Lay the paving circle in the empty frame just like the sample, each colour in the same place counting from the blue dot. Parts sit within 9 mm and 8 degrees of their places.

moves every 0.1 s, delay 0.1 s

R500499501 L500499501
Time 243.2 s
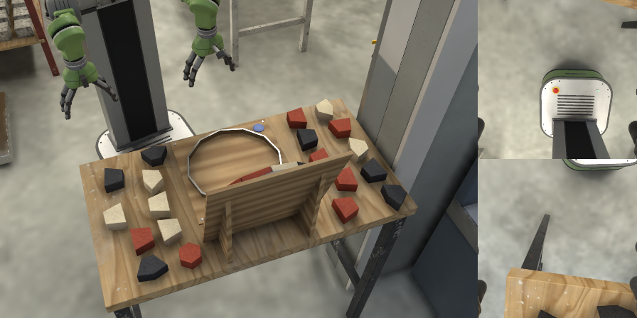C550 R383754518500600500587500550126t518426647i518574647m482574647r482426647e359719586 L472754553500600500413500450126t518574647i518426647m482426647r482574647e448709624

R500497501 L500497501
R499490501e500491500 L500490501e500491500
R499482501e500483500 L499482501e500483500
R500479501e500479500 L499479501e500479500
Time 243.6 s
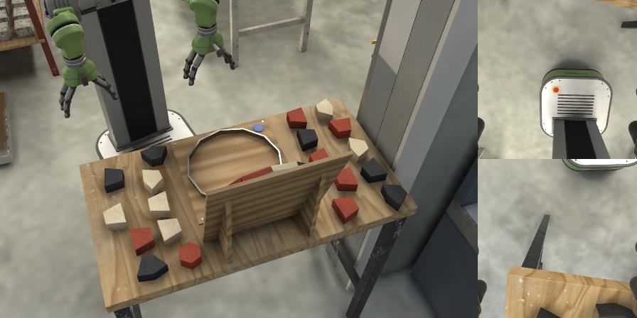C550 R383750518500600500587500550126t518426647i518574647m482574647r482426647e359715586 L472750553500600500413500450126t518574647i518426647m482426647r482574647e448705624

R500483501e500483500 L499483502e500482500
R499490501e500490500 L500490501e500489500
hold
R500499501
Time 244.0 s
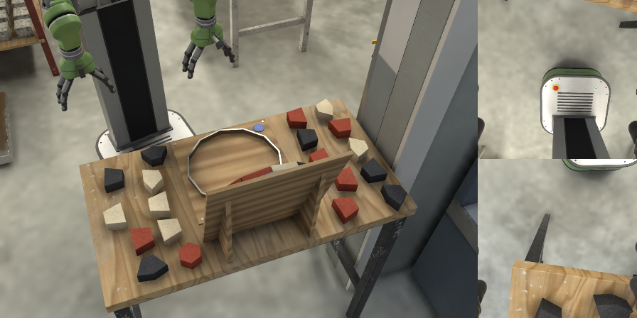C550 R382746518500600500587500550126t518426647i518574647m482574647r482426647e359711586 L472746553500600500413500450126t518574647i518426647m482426647r482574647e448700624

hold
hold
R500498498499498498500t500501500i500499500m500499500r500501500
R501496492497495495500t500507500i500494500m500494500r500506500
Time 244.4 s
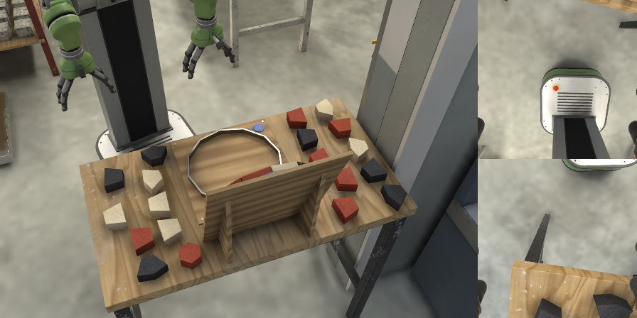C550 R383746518501600500586499551126t518426647i518573647m482573647r482427647e359711586 L472746553500600500413500450126t518574647i518426647m482426647r482574647e448700624

R504492479494488489500t500512500i500488500m500488500r500512500e501502492
R507487466490481484500t500511500i500489500m500489500r500511500e501503485 Le500498500
R509484457485476480500t500509499i500491499m500491499r500509499
R509483453481474479500t500501501i500495501m500495501r500505501
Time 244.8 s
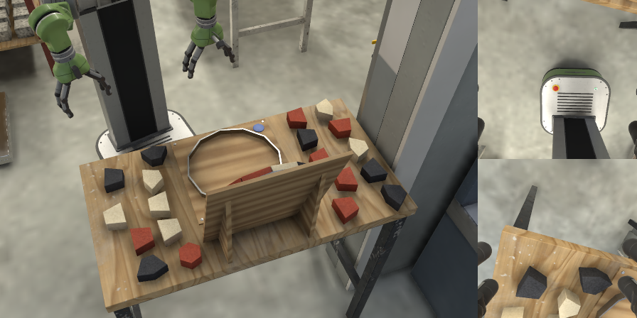C550 R386741505523597490570491571105t518440647i518560647m482560647r482440647e359713580 L472746553500600500413500450126t518574647i518426647m482426647r482574647e448700624

R508483454480476480500t500495500i500500499m500500499r500500499
R507485460481480483500t500499500i500499500m500499500r500501500
R505489473485486488500t500503499
R503494486490493494500t500504500i500495501m500495501r500505501
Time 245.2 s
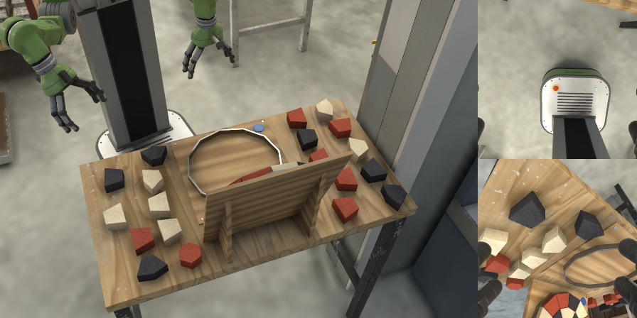C550 R390735487550584478544497590103t518439647i518559647m482559647r482441647e357717570 L472746552500600500413500450126t518574647i518426647m482426647r482574647e448700624

R501497496495497498500t500512501i500482501m500482501r500518501
R501498500t500503500i500497500m500497500r500503500
Rt500499499i500505499m500505499r500495499
Rt500495499
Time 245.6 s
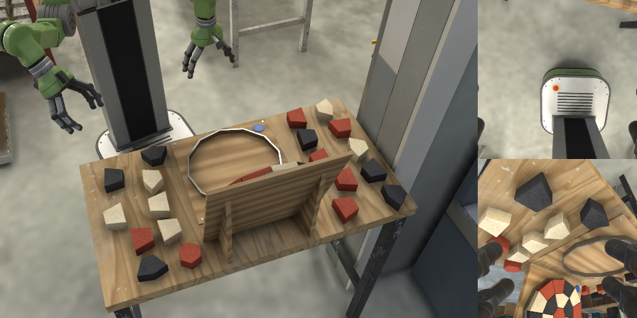C550 R391735486552582476541501591091t518445647i518552647m482552647r482448647e357717570 L472746553500600500413500450126t518574647i518426647m482426647r482574647e448699624

hold
hold
R499499502
hold
R500498502
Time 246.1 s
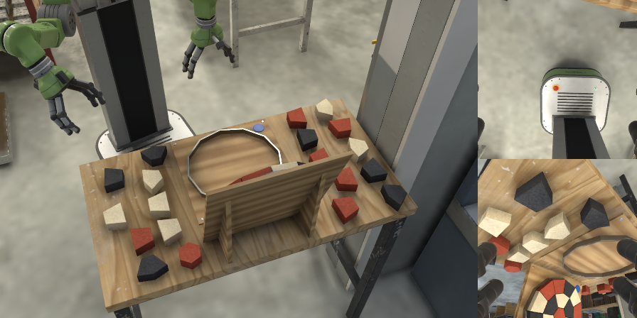C550 R390735486552582476541501591100t518442647i518558647m482558647r482442647e357717570 L472746553500600500413500450126t518574647i518426647m482426647r482574647e448699624

hold
hold
hold
R498504503502502500500t500507500i500494500m500494500r500506500 L501501502500497500500t500494500i500506500m500506500r500494500
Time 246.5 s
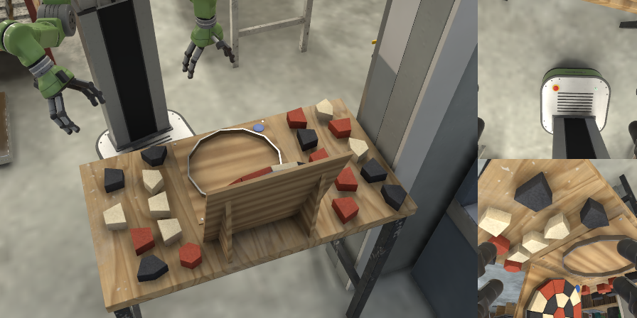C550 R390734486552582476541501591100t518442647i518558647m482558647r482442647e357717570 L472746553500600500413500450126t518574647i518426647m482426647r482574647e448699624

R495510505504505502500t500513500i500489500m500489500r500511500 L503503503500491500500t500489500i500511500m500511500r500489500
R489523507509510506500t500512500i500488500m500488500r500512500 L507507504500480500500t500489500i500512500m500512500r500488500
R483535510514516509500i500488500m500488500r500512500 L511511505500469500500t500491500i500511500m500511500r500489500
R478542512517521512500t500503500i500495500m500495500r500505500 L514513506500461500500t500493500i500511500m500511500r500489500
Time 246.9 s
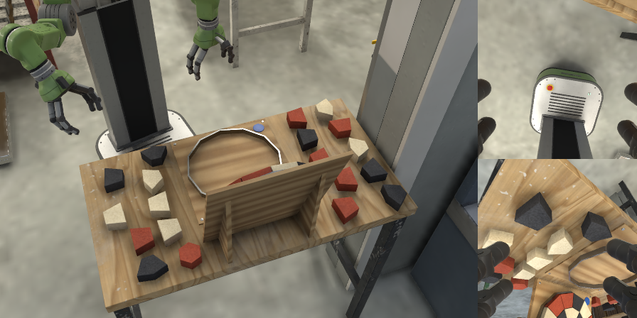C550 R386744489543588480554493584075t518455647i518546647m482546647r482454647e357718572 L475749554500600500430500428106t518562647i518439647m482439647r482561647e448702624

R476543512518524514500t500503500i500495500m500495500r500505500 L516514506499457500500t500494500i500511500m500511500r500489500
R475540513517526515500t500505500i500496500m500496500r500504500 L517515506500455499500t500495500i500511500m500511500r500489500
R476535513514526516500t500499500i500491499m500491499r500509499 L516514506500455499500t500494500i500511500m500511500r500489500
R478526512512525516500t500501500i500498500m500498500r500502500 L516513507500455500500t500493500i500511500m500511500r500489500
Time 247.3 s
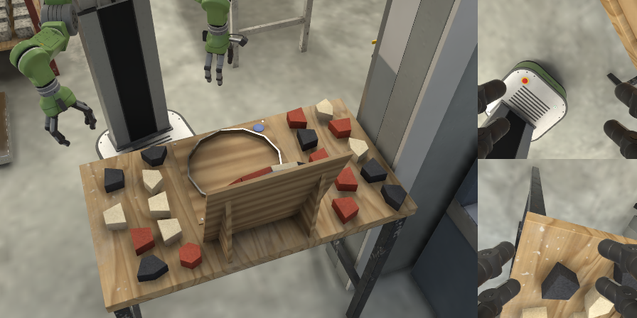C550 R375762494518598492583490555065t518458647i518540646m482540646r482460646e358720574 L482755556500600500488500401086t518554647i518452647m482452647r482548647e450709624

R480519511510522515500t500505500i500494500m500494500r500506500 L516513507500455500500t500492500i500504500m500504500r500496500
R486510508506515511500t500503500i500502501m500502501r500498501 L516512507500455500500t500491500i500505500m500505500r500495500
R493504505503508506500 L516511507500455500500t500491500
R497500502i500503500m500503500r500497500 L516510507500455499500t500501500i500506500m500506500r500494500
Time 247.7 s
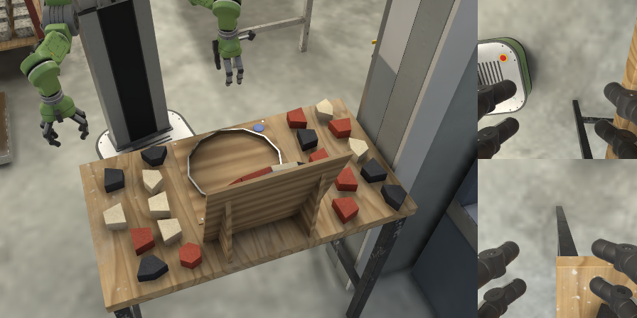C550 R368767497501600500594499534061t518461647i518538647m482538647r482462647e359719573 L489760558499600500552500414068t518543647i518459647m482459647r482541647e452714624

L516510506500455499500t500493499i500516498m500516498r500484498
L516509506500455500500t500500499i500501500m500501500r500499500
L516509506500454500500t500490499i500507499m500507499r500493499
L516508506500455500500t500499500i500492500m500492500r500508500
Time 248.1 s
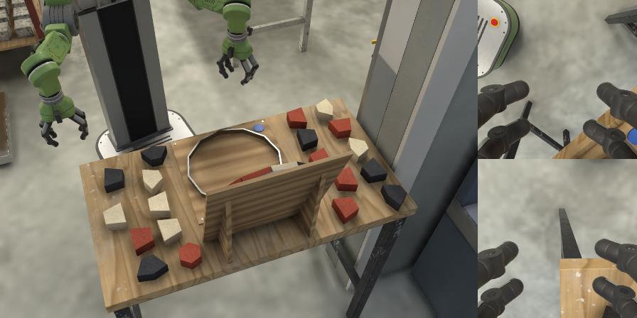C550 R368767497501600500594499533063t518460647i518539647m482539647r482461647e359719573 L496765560500600500594500465057t518540646i518466646m482466646r482534646e454718623

L516507507500456500500i500494500m500494500r500506500
L515504507500458499500t500503500
L512503506500463499500
L508501504500474500500
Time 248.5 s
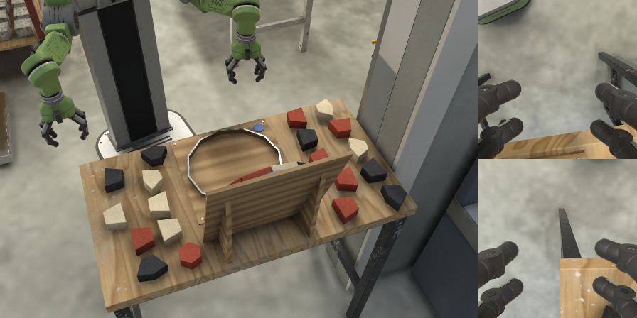C550 R368767497501600500594499533063t518460647i518539647m482539647r482461647e359719573 L502767563500600500597500525062t518540646i518461646m482461646r482539646e456720623

L504500502500486500500
R500500501 L502500501
L501500501500499500500
hold
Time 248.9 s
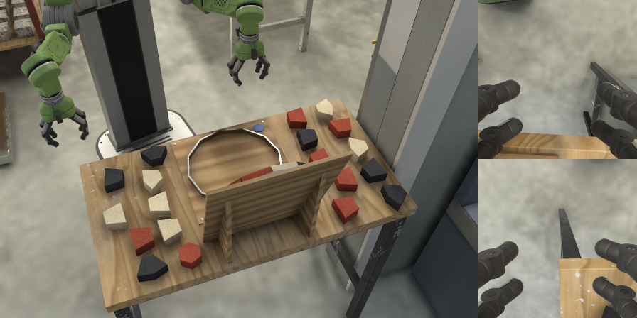C550 R368767497501600500594499533063t518460647i518539647m482539647r482461647e359719573 L503767563500600500593500537063t518540646i518461646m482461646r482539646e457721622

L499499501
hold
B505504498
B514510493
B525517488
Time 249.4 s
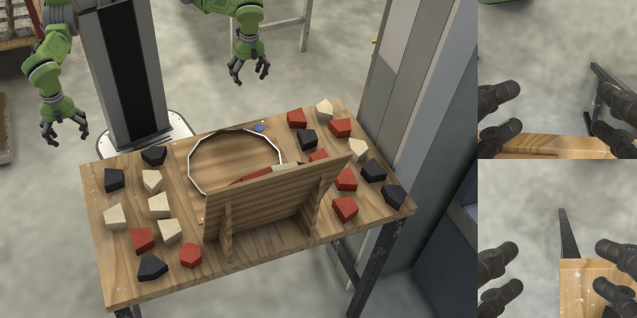C550 R368767497501600500594499533063t518460647i518539647m482539647r482461647e361719571 L504767562500600500593500537063t518540646i518461646m482461646r482539646e459721621

R504500499500500501500 B534523484
B542529481
B549534478
B553536476
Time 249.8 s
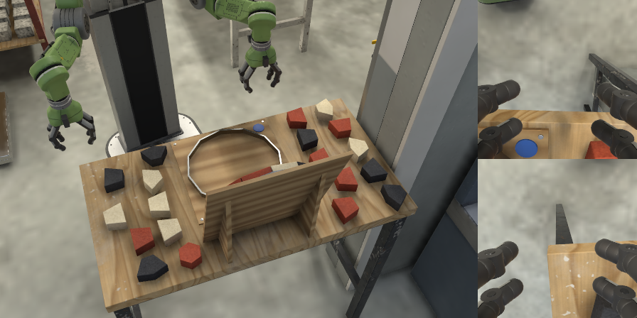C550 R378767490500600500596500528063t518460647i518539647m482539647r482461647e376719564 L517767549500600500595500532063t518540646i518461646m482461646r482539646e477721608

B554536475
B554536475
B552535476
B548532477
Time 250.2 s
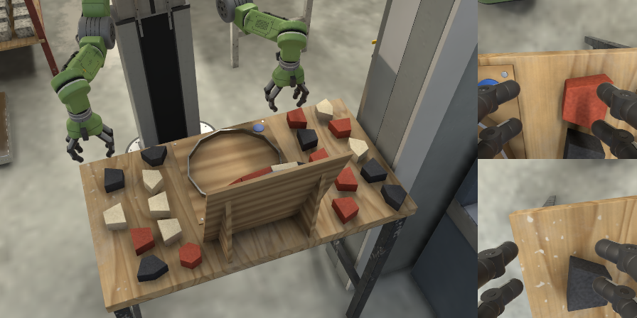C550 R393767478500600500598500521063t518460647i518539647m482539647r482461647e396719553 L536768526500600500597500525063t518540646i518461646m482461646r482539646e499721589

B541528480
B533523484
B524517489
B514510494
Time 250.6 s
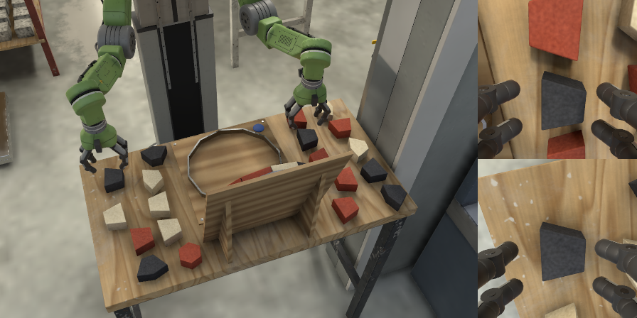C550 R403767469500600500599500516063t518460647i518539647m482539647r482461647e408719545 L548768509499600500598501519063t518540646i518461646m482461646r482539646e513721576

hold
hold
hold
hold
